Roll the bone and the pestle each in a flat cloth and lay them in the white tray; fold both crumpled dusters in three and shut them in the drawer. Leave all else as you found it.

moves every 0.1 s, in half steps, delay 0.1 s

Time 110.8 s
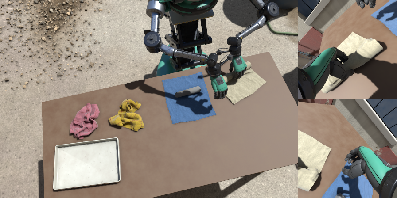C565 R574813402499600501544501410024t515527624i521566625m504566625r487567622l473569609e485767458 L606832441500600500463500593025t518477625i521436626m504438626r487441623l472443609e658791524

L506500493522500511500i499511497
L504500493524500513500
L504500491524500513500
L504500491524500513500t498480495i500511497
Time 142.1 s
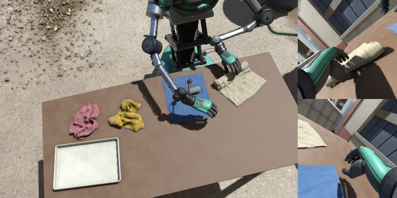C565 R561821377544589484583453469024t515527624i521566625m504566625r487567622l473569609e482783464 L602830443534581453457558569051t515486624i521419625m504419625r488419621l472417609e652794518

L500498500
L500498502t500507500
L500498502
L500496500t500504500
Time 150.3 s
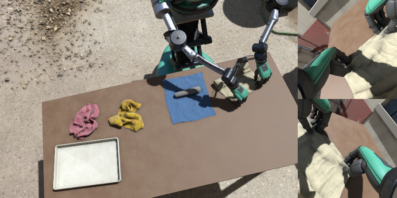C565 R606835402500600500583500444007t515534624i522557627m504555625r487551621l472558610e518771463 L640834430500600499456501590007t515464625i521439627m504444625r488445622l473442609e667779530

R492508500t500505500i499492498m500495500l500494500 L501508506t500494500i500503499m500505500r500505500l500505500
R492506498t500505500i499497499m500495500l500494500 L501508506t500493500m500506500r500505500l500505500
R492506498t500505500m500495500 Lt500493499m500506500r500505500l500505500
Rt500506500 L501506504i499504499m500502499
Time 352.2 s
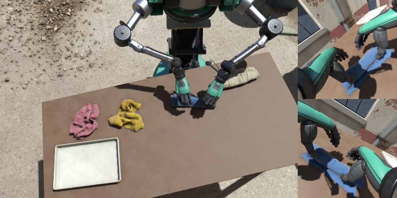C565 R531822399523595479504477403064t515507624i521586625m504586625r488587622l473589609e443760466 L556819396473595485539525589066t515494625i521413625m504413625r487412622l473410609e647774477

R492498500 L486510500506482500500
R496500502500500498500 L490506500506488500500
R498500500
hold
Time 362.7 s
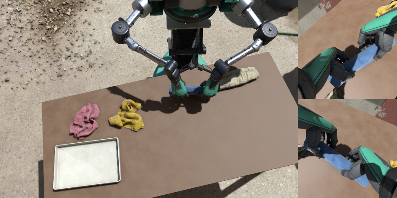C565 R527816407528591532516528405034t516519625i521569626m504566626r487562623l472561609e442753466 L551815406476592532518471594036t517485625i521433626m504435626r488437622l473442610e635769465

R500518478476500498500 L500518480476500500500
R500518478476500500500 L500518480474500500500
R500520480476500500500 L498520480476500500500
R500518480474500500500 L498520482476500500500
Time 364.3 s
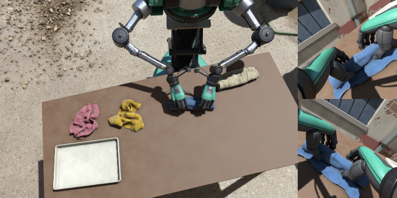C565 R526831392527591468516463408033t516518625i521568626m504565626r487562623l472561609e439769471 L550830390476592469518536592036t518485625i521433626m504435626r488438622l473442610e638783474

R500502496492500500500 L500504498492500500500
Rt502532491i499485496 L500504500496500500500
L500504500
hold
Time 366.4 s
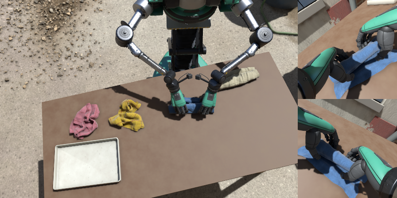C565 R526832390528596505516501401054t515512625i521581626m504581625r487582622l473584609e446758464 L550831389476597506518498598057t515489624i521417625m504417625r488417622l472414609e632776466

R500502498510500500500
hold
L500498500500500500500
hold
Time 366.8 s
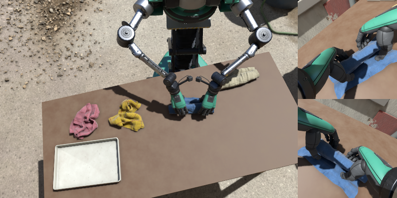C565 R527832390528595511516507402054t515512625i521581626m504581625r487582622l473584609e448757462 L550831389476596512518492598057t515489624i521417625m504417625r488417622l472414609e630774464

hold
R500500498t500505500i500495500m500495500r500495500l500496500 L500500498t500494500i500505500m500505500r500505500l500506500
R500500496 L500500496
Rt500505500i500495500m500495500r500495500l500496500 L500500496i500505500m500505500r500505500l500505500
Rt500504500i500495500m500495500r500495500l500496500 Lt500496500i500505500m500505500r500505500l500505500
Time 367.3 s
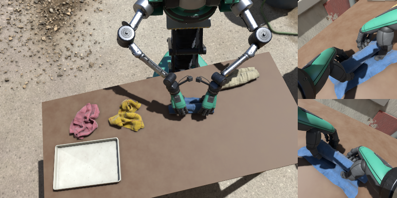C565 R527832390528595511516507402047t515515625i521578626m504578625r487578622l473580609e449757462 L550831388476596512518492598050t515485624i521421625m504420625r488421622l472419609e629774464

Rt500504500i500494500m500495500r500495500l500496500 Lt500496500i500505500m500505500r500505500l500506500
Rt500504500i500494500m500495500r500495500l500496500 Li500505500m500505500r500505500l500505500
Rt500504500i500494500m500495500r500495500l500496500 Lt500497500i500505500m500505500r500505500l500505500
Rt500505500i500494500m500495500r500495500l500496500 Lt500496500i500505500m500505500r500505500l500505500
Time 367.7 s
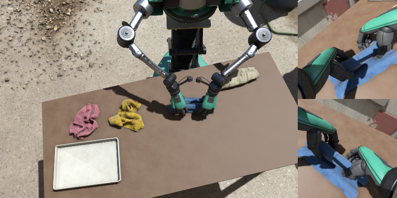C565 R527832389528595511516507402037t515520625i521572626m504572625r487572622l473576609e449757462 L550831388476596512518492598040t515481624i521426625m504426625r488426622l473426609e629774464

Rt500506500i500493500m500495500r500495500l500496500 Li500505500m500505500r500505500l500505500
Rt500507499i500494499m500495500r500495500l500496500 Lt500495500i500506500m500506500r500505500l500505500
Rt500503499i500496499m500494500r500495500l500495500 Lt500499500i500507500m500506500r500506500l500505500
Rm500493499r500495500l500495500 Li500508499m500507499r500506500l500505500
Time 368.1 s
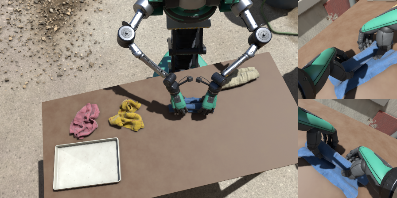C565 R527832389528595511516507402035t515520625i521571627m504568626r487566622l473571609e449757462 L550831388476596512518492598039t515483625i521429626m504430626r488432622l473432609e629774464

Rm500493499r500494500l500495500 Li500509499m500507499r500506499l500505500
Rt500508499i500496499m500497498r500497500l500495500 Li500509499m500507499r500507499l500505500
Rt501517497i500492498m500495498 Lm500507499r500506499l500505500
Rt500504500i500494500m500497499r500495500l500496500 Lt499495500i500503499m500507499r500506500l500505500
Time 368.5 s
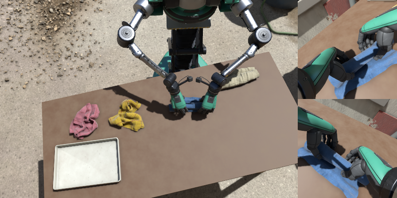C565 R527832389528595511516507402034t515517625i521568626m504565626r487561622l472564609e449757462 L550831388476596512518492598038t516487625i521433626m504434626r488437622l473438609e629774464

Rt500506499i500498499m500498499r500499499l500498500 Lm500507499r500506500l500505500
Rt501513498i500495499m500496499r500499499 Li500505499m500503499r500505499l500501500
R498500502494500500500t501516497i500494498m500496498r500499499 L502500502494500500500t500485498i500508498m500504498
R498500504486500500500 L502500506486500500500t500476496i499512497m500506497l500499500
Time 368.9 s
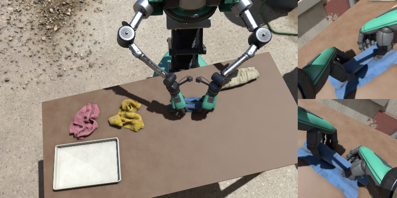C565 R527832389528595511516507402034t515518625i521568626m504565626r487561622l472561609e449757462 L550831388476596512518492598038t516490625i521435626m504437627r487441623l473443609e629774464

R500500510476500500500 L502500510476500500500t501471495i499515496m500507497r501505498
R500498514470500500500t500516497i499492498m500494498 L502500514470500500500t500472495
R500498514464500500500t500518497i499491498 L502500514464500500500m500508497l500501500
R500498514460500500500t500520496i499490498m500493498e472538526 L500500516462500500500t500472495i499516495
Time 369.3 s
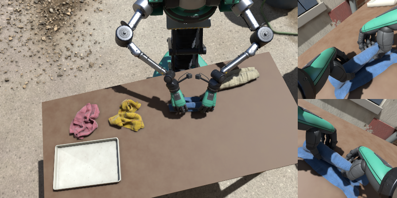C565 R526832390528596497516493402033t516519625i521568626m504566626r487560622l472561609e445759465 L550831389476597498518507598036t517488625i521435627m504438626r487441623l473442609e633776467

R500498514460500500500t500521495i500488497m500492497e476544526 L500502516460500500500
R502498514460500498500t501523495i500487497e480548528 L500502516460500500500m501509497l500501500
R500498514460500498500t501525494m501491497 L500502514462500500500
R502496514462500498500 L500502514464500502500
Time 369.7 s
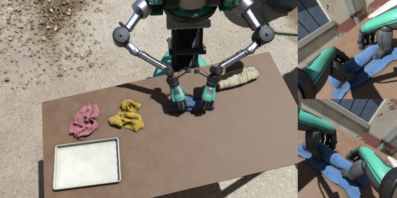C565 R526831392527592472516467407033t516520625i521568626m503566626r487561622l472561609e440768470 L550830391476593471518533593036t517487625i521435627m503438626r487441623l473443609e638782473

R502498512466500500500 L500502514466500502500
R502496510470500500500 L500502512470500500500e504530526
R502496508476500500500i499487496 L498502508478500500500
R500498504482500500500 L498502506484500500500i500517495
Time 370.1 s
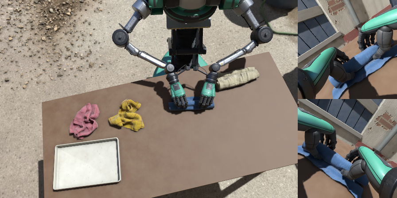C565 R526831394527583451516446418032t516520625i521568626m504566626r487561622l472561609e438776475 L551830392475583450518554582036t517487625i521435627m504438626r487441623l473444609e640789480

R502498502
hold
Lt499472495l500501500
hold
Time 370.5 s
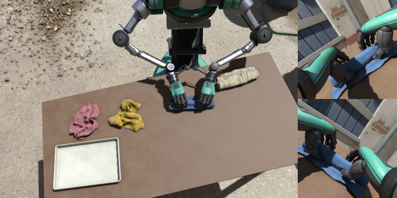C565 R526831394527579445516440422032t516520625i521568626m504566626r487561622l472561609e438779477 L551829393475580445518560578036t518487625i522435627m504438626r487441623l473444609e640791481

hold
R498502500502500500500t501516496l500499500 L498502500
R498500500504500500500t501509498i500497500m500497499r500503501l500503500 L498500502504500500500t498477496i499512496m500504497r500499499l499495501
R498498500508500500500t500496500i500508501m500507500r500513501l499512501 L498498502508500500500t497489499i499497499m500491499r500491500l498486502
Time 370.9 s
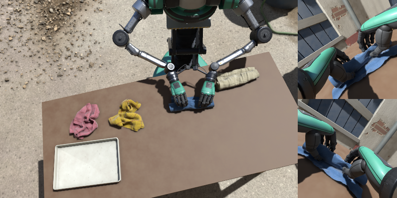C565 R527830395527579445516439422019t516529623i521563624m504564626r487559622l472561609e438779477 L551829393476580445518560578036t519487625i522435627m504438626r488442622l473445609e640791481

R498496500512500500500t499485501i500517501m500516500r500518500l500518500 L498494502512502500500t497500499i499490499m500483499r500479500l499475501
R498496498520500500500t499481501i500517500m500516499r501514499l500515500e500472486 L500492498518502500500t497504500i500485499r500482500
R500496498526500500500m500510500r501510499l501512499 L500494496526500500500t498506500i500485499m500487500
R500498494534500500500t500494500m500504500r500506500 L502498492532500498500i500492499r500492499l501493498
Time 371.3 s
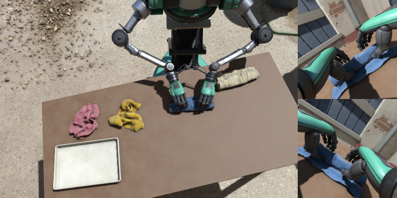C565 R526830395527583451516446417045t515518624i521577626m504578626r487576622l472577610e437776476 L550829393475584451518553583047t516486624i521425626m504424625r487425622l471422611e640789479

R500500492538500502500 L500500492538500498500
R500502492540500502500 L500502492540500500500m500499500r500496500
R500504492540500500500 L500502492540500500500t500499500e486458466
R500504494540500500500 L500502492538500500500l500499500
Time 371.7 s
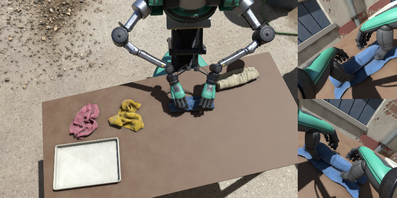C565 R526830394527592473516468407054t515512624i521581625m504581625r487581622l473584609e439768471 L550830393476593473518531593058t515490624i521417625m504417625r487417621l472415609e639782474

R500502492538500500500e526450472 L500502492538500500500
R500504494536500500500 L500506492536500500500
R500504492532500500500 L500504492532500500500
R500504496526500500500 L500504496526500500500
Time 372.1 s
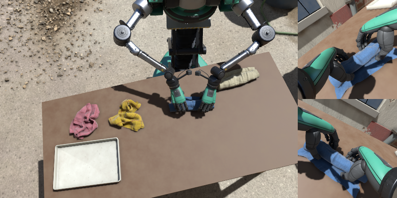C565 R526831393528596498516493402055t515512624i521581625m504581625r487581622l473584609e444758466 L550830392476597498518506598057t515489624i521417625m504417625r487416622l472414609e635776468

R500502498518500500500 L500502498518500500500
R500500500510500500500 L500500500510500498500
L500498500
L500498500500500500500
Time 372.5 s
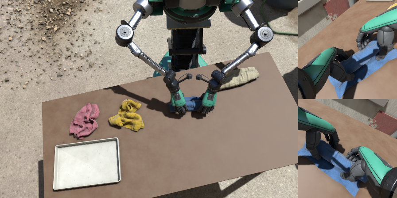C565 R526832393528595511516507402055t515512624i521581625m504581625r487581622l473584609e447756463 L550831392476596512518492598057t515489624i521417625m504417625r487417622l472414609e632774465

hold
hold
Rt500507500i500495500m500495500r500495500l500496500 Lt500495500i500505500m500505500r500505500l500506500
R500500502
Rt500506500i500495500m500495500r500495500l500496500 Lt500495500i500505500m500505500r500505500l500505500
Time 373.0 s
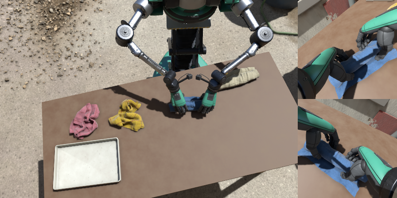C565 R526832393528595511516507402049t515515624i521579625m504579626r487579622l473582609e447756463 L550831392476596512518492598052t515487624i521419625m504420625r487419622l472418609e631774465

Rt500504500i500495500m500495500r500495500l500496500 Lt500496500i500505500m500505500r500505500l500506500
R500500500t500504500m500495500r500494500l500496500 L500500500t500496500i500505500m500505500r500505500l500506500
Ri500496500m500495500r500494500l500496500 Lt500496500i500504500m500505500r500505500l500506500
Rt500504500i500496500m500495500r500494500l500496500 Lt500495500i500504500m500505500r500505500l500505500
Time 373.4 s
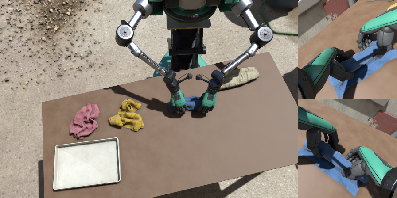C565 R526832393528595511516507402037t515521624i521573625m504573625r487572622l473577609e447756463 L550831392476596512518492598043t515484625i521425625m504426625r487425622l472425609e632774465

Rt500504500i500496500m500495500r500494500l500495500 L500500500i500504500m500505500r500505500l500505500
Rt500505500i500495500m500495500r500494500l500496500 Lt500494500i500505500m500505500r500505500l500505500
Rt500506500m500494500r500494500l500495500 Lt501494500i500505500m500506500r500505500l500505500
Rt500502500i500494500m500494500r500494500l500495500 Lt501498500i500505500m500506500r500505500l500505500
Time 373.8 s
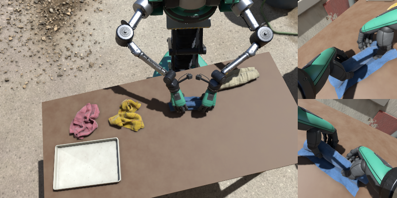C565 R526832393528595511516507402034t515520625i521571626m504568626r487565622l472571609e447756463 L550831392476596512518492598039t514483625i521428626m504430626r487432622l473431609e632774465

Ri500493499m500493499r500494500l500495500 Li500506500m500507499r500505500l500505500
Ri500493499m500498498r500494500l500495500 Lt500497499i500507500m500508499r500506500l500505500
Rt500504499i500493499r500494500l500495500 Li500507500m500508499r500506500l500505500
Ri500496500r500494499l500494500 Li500508499m500507499r500506499l500505500
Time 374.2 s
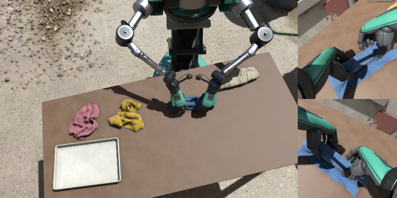C565 R526832393528595511516507402034t515517625i521568626m504565626r487558622l472565609e447756463 L550831391476596512518492598039t515487625i521432626m504434626r487437622l473438609e632774465

Rt500513498i500495499m500496500r500502499l500498500 Lt500495500i500509499m500502499r500507499l500505500
Rt501521496i500492497m500495499 Li500504499m500503499r500505499l500502500
Rt501527493i500488496m500493498 Lt500485499i500508498m501505498
Rt502526494 Lt500477497i500511497m501507498
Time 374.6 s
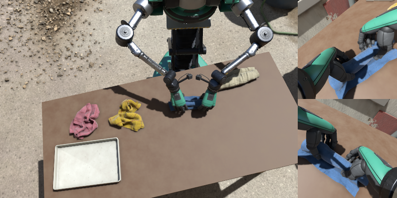C565 R526832393528595511516507402033t515518625i521568626m504566626r487559622l472562609e447756463 L550831392476596512518492598039t516490625i521435626m504437626r487441622l473443609e631774465

Lt501471495i499514496m501508497
Lm500508497r501504499
Lt500474496l500501500
Lt500476496i500513496
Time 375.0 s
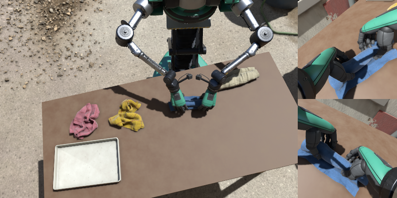C565 R526832393528595511516507402033t515519625i521569626m504566626r487559622l472562609e447756463 L550831392476596512518492598037t516489625i521435626m504438626r487441623l473443609e632774465

Lt500474496i500514496
Lt501471495i500515496m501509497r501505498
R500500500500500500500 Lt500478497i500512497m500507498r500504498
Lt499483498i500510497m500506498l500501500
Lt499480498i499511497m500507498r500503499
Lt499482498i499510497m500506498
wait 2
Lm501506498
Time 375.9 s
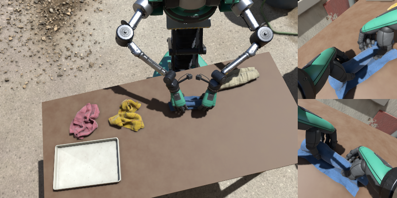C565 R526832393528595511516507402033t515519625i521569626m504566626r487559622l472562609e447756463 L550831392476596512518492598038t516490625i521435626m504438626r487442622l473444609e632774465

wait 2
R500498502494500500500 L500500504494500500500
R500498506486500500500 L500500506486500500500
R500498510476500500500 L500500510476500500500
R500500512468500500500e476518518 L500500512470500500500t499480497i500511497
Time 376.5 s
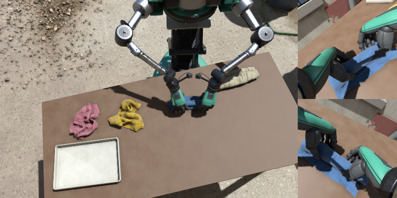C565 R526832393528596505516501401033t515519625i521569626m504566626r487559622l472562609e446757464 L550831392476597506518499598038t517489625i521435626m504438626r487442622l473444609e633775466

R500500514464500500500e474528522 L500500514464500500500t499477497i500512497m500507497r501503499
R502498514462500500500e474540524 L500502516462500500500t499476496i499513496
R502500514460500500500e476548528 L500502516460500502500t500474496i499514496m500508497r501504499e522528530
R502500514458500498500e480552528 L500502514460500502500t500472495i499515495
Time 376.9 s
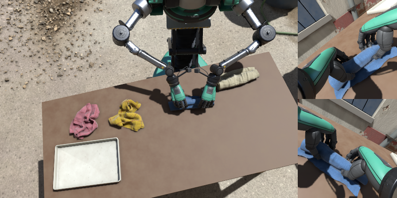C565 R526831395527594481516477404033t515520625i521569626m504566626r487559622l472562609e441762468 L551830394476595481518523596037t517489625i521435626m503438626r487442622l473444609e638778471

R502498514460500498500 L500502514462500500500t500471495m501509497r500504498
R502498514462500498500 L500502514464500500500r500504498
R502498510466500500500 L500502512466500500500
R500498508470500500500 L498502510470500502500
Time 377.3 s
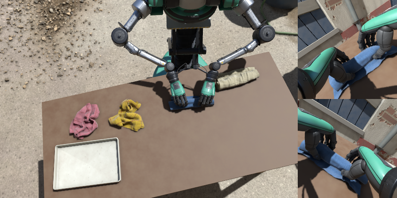C565 R526831397527586457515452414033t515520625i521569626m504566626r487559622l472562609e437772474 L551830395476587457518548586037t517489625i521435626m504438626r487442622l473444609e641785477

R502498508476498500500 L498502508478500502500i500516495
R502498506482498500500 L498504504484502500500
R502498502
L498506500
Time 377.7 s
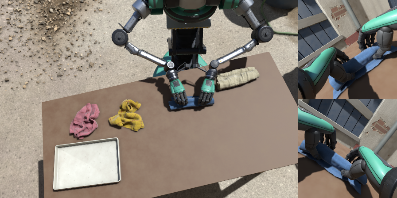C565 R526831398527579445516440422033t515520625i521569626m504566626r487559622l472562609e437777477 L551829396475580445518560578037t517488625i521435626m504438626r487442622l473444609e641790482

hold
hold
R502498500502500500500t501522495i499489497m500493498r500502500l500502500 L498504500502500502500t499474496i499513496m500506497r500501499l499498501
R502494500504500500500t501510498i500498499m500502499r500510501l500510501 L498502500504498502500t498484498i500501499m500495499r500491501l498488502
R500492500506500500500t500497500i500509500m500512500r501515501l498518501 L498498500506498500500t498497499i500487499m500489499r500481500l498478501
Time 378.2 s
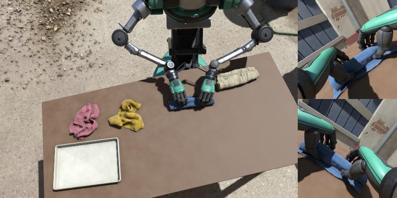C565 R526830398527579445516440422033t515520625i521569626m504566626r487560622l472562609e437778477 L551829397475580445518559578037t517488625i521435626m504438626r487442622l472444609e641790482

R500492500510500500500t500492500i500513500m501513499r501518500l500516500 L498494500510500500500t498502500i500484499m501485499r501478500l501477499
R498496498518500500500t500488500m500512499l501512499 L500492498518500500500t498505500i500485499m501484499l501484499
R498498498526500500500t500493500m500505500r500508499e502466484 L502496496526500500500t499505500i500493499r500492499l502491499
R498500494534500502500t500498500m500502500 L502498492532500500500m500495500
